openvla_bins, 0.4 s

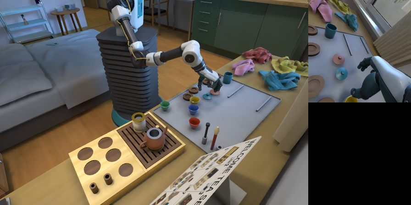R 282 -72 917, 4 78 63, 99 5 -13, 61, tips 15 9 124, 23 85 125, 6 85 126, -10 40 66, -22 39 60. Base. Camera 631, -4 -77 -63

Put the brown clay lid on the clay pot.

173 110 177 128 91 99 162 128 128 128 128 128 128 128 128 128 128 128 128 128 128 128 128 128 128
